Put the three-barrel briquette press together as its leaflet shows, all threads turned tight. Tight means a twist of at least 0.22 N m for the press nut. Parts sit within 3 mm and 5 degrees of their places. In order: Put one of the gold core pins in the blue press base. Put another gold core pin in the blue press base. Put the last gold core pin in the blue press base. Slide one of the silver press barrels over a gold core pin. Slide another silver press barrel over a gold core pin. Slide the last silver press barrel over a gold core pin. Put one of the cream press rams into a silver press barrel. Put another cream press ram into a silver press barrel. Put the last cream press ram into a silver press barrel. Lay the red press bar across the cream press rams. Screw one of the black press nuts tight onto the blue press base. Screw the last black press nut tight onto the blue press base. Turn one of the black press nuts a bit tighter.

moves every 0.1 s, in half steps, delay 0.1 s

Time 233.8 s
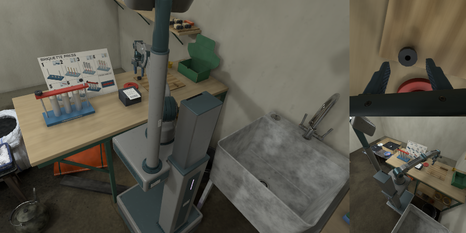C540 R451701608501600499587499450057e478629527

hold
hold
R503510500
R504522499501500502500
R504530499
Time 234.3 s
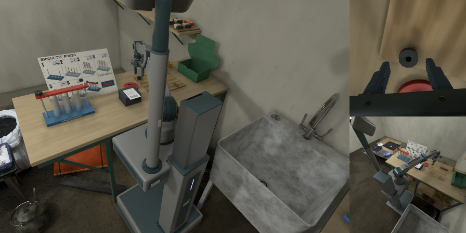C540 R451702609501600500587499451057e478629527

R501530502
R500528500
R500524500
R500514500
R500508500
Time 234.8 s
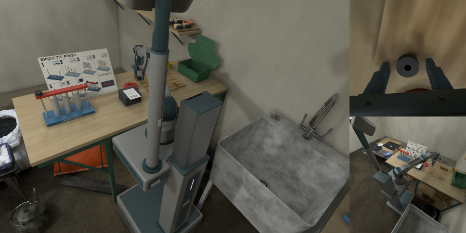C540 R451709609500600500587500451057e479632527

R500504500
hold
hold
R500500500500502500472
hold
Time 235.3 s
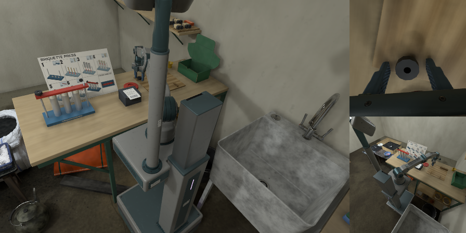C540 R451711609500600500587500451057e479632527

hold
hold
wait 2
R500486500
R498468497500498500500
R490450485500494500500
